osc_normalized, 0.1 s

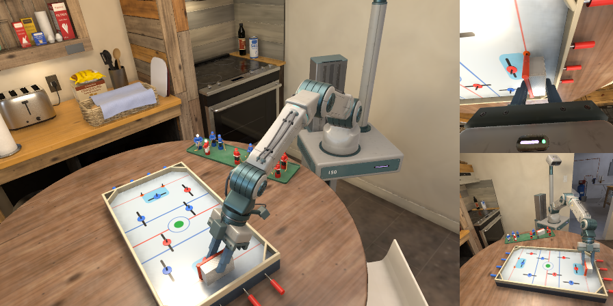R 632 -538 1051, 24 -44 -87, 87 49 0, 35. Base. Camera 1148 -494 1677, -85 3 -52, 8 99 -8

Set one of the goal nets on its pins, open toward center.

[-0.003, 0.000, -0.015, 0.000, 0.000, 0.000, 0.42, 0.000, 0.000, 0.000]
